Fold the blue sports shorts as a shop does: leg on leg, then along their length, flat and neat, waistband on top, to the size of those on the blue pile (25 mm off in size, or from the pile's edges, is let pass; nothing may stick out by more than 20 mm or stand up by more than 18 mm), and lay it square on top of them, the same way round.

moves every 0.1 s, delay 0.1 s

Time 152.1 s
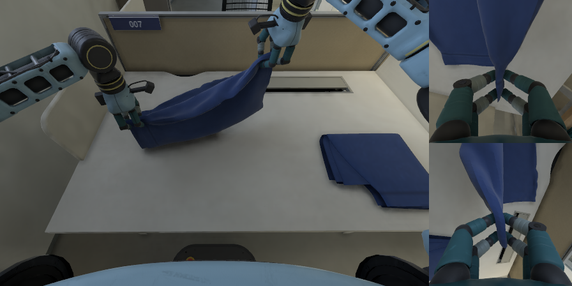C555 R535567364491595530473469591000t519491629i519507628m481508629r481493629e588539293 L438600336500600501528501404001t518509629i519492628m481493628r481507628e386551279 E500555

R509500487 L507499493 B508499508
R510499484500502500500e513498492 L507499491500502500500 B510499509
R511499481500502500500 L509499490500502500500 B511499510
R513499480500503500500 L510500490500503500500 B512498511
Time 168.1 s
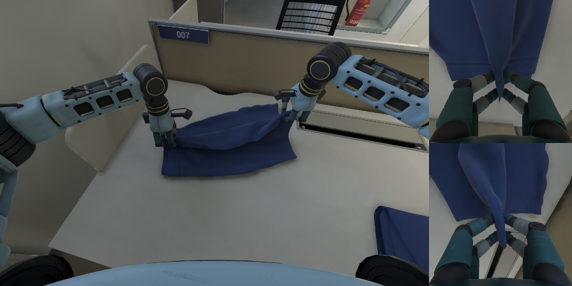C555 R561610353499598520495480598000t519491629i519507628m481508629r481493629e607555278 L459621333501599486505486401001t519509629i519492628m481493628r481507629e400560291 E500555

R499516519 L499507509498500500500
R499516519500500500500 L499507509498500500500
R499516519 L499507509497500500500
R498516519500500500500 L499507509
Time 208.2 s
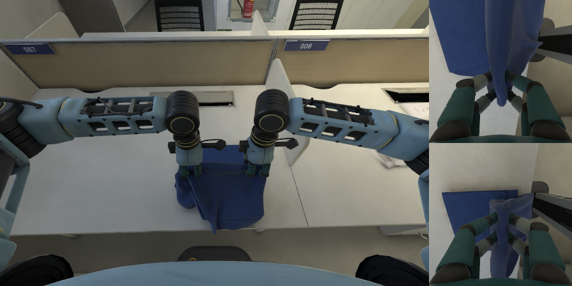C555 R526618308500600494502494400003t520494630i519513631m481511631r481493630e598563285 L481618307500600494502494400001t518508630i519491631m481492632r481510632e407558295 E500555

R499509513497500500500e493500505 L499510513497499500500
R499510513497499500500 L499510513497500499500
R499510513497499500500 L499511512497500499500
R499511513497500500500 L499511512496500499500
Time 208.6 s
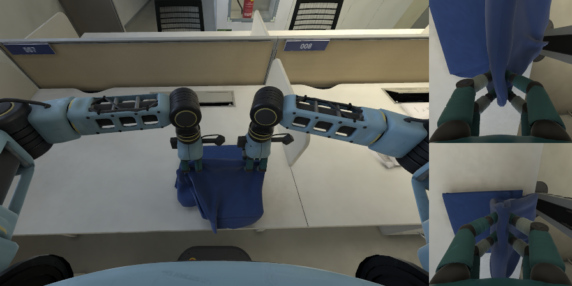C555 R526621313500600490502490401003t520494630i519513631m481511631r481493630e595563287 L481621312500600491502491400001t518508630i519491631m481492632r481510632e408559295 E500555

R500511512497500500500 L499511512496499500500
R500511512496500500500 L499511513496500500500
R500511512496500500500 L499511513497500500500
R499511512496500500500 L499510513497500500500
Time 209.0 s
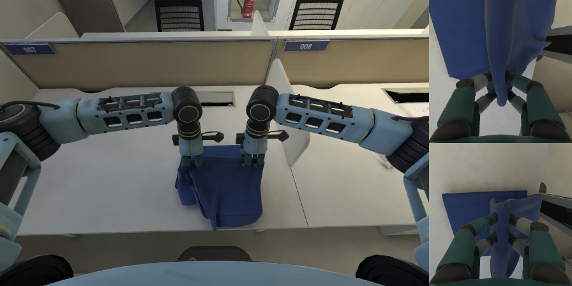C555 R526625317500599486502486401003t520494630i519513631m481511631r481493630e593565288 L481625316500599486502486401001t518508630i519491631m481492632r481510632e410561296 E500555

R499511513497500500500 L500510512497499500500
R499511513497499500500t499527482 L500511512497499500500
R500510512497500500500 L499510512497500499500
R500507508 L499507508498500499500
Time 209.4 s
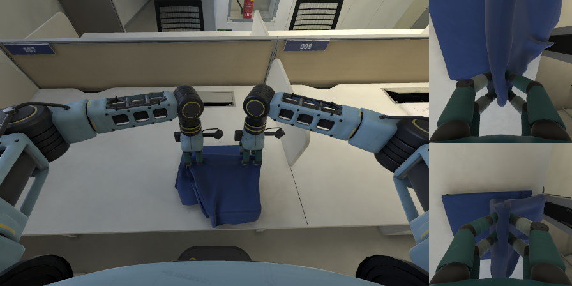C555 R526629321500598481502481402003t520494630i519513631m481511631r481493630e589567290 L481629320500598482503482402001t518508630i519491631m481492632r481510632e413563297 E500555

hold
hold
hold
hold
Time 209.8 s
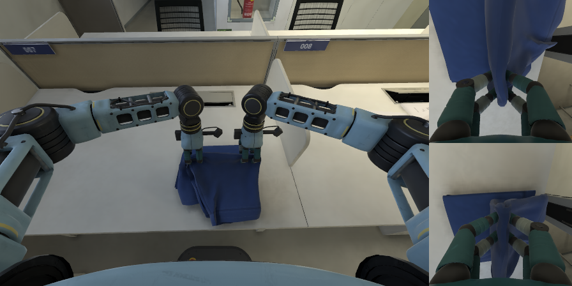C555 R526631324500598479502479402003t520494630i519513631m481511631r481493630e587567290 L481631322501598480502480402001t518508630i519491631m481492632r481510632e414564297 E500555

R500499497 L500499498 B501500500
R500499495 L500500496 B504500500
R500499492 L500500493 B506500500
R500500490 L500500490 B509500500
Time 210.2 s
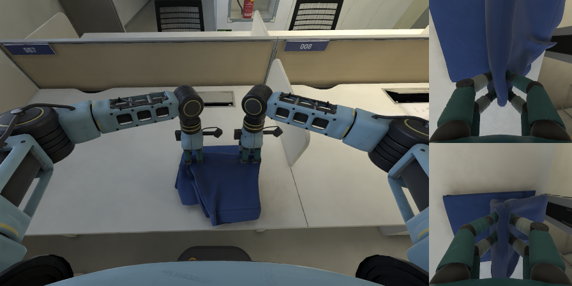C555 R526631323500598480502480402003t520494630i519513631m481511631r481493630e588567291 L481631322501598480502480402001t518508630i519491631m481492632r481510632e414564297 E500555

R500500488 L500499487 B511500500
R499499485 L500499484 B513500500
R499499483 L500499483 B514500500
R500499480 L499499481 B515500500
